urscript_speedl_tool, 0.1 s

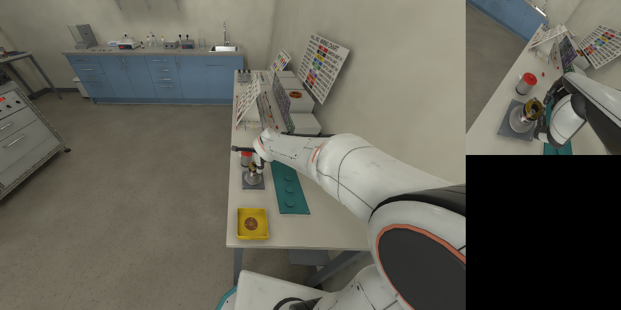R 125 572 544, 1 100 5, 23 -5 97, 15, tips 23 41 154, 24 93 156, 9 61 102, -14 58 88, -31 57 80. Camera 682, 0 68 73, 100 0 0

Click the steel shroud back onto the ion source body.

speedl(in_tool([0.000, 0.000, 0.000, 0.00, 0.00, 0.00]), a=5)
rq_move(228)
set_thumb([0.000, 0.000, 0.000])
set_index([0.000, 0.000, 0.000])
set_middle([0.000, 0.000, 0.000])
set_ring([0.000, 0.000, 0.014])
set_little([0.001, 0.000, 0.014])
